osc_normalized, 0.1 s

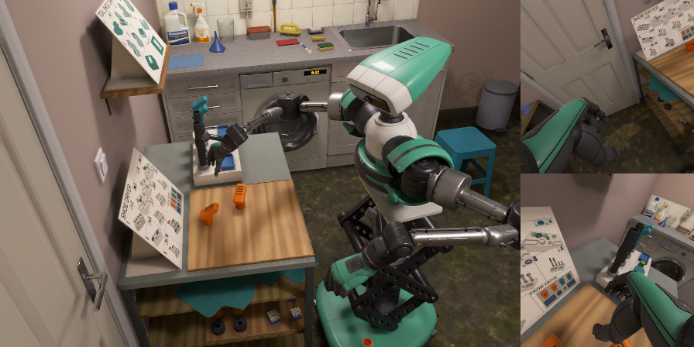R 608 -252 193, 32 7 -95, 19 -98 -1, 60, tips 15 9 124, 21 84 126, 4 85 125, -12 85 122, -27 87 109. L 336 422 231, 1 -20 -98, -100 -3 0, 29, tips 15 -16 125, 15 -77 126, 7 -44 74, -10 -41 66, -21 -39 59. Base. Camera 620 1111 1118, -11 -81 -58, -98 18 -6

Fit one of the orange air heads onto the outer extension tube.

[0.064, 0.108, -0.079, 0.002, -0.032, -0.110, -0.26, 0.000, 0.000, 0.000, 0.000, 0.000, 0.000, 0.000, 0.000, 0.000, 0.000, 0.000, 0.000, 0.000, 0.000, 0.000, 0.000, 0.000, 0.000, 0.000, 0.000, 0.000, 0.39, 0.000, 0.000, 0.000, 0.000, 0.000, 0.000, 0.000, 0.000, 0.000, 0.000, 0.000, 0.000, 0.000, 0.000, 0.000, 0.000, 0.000, 0.000]
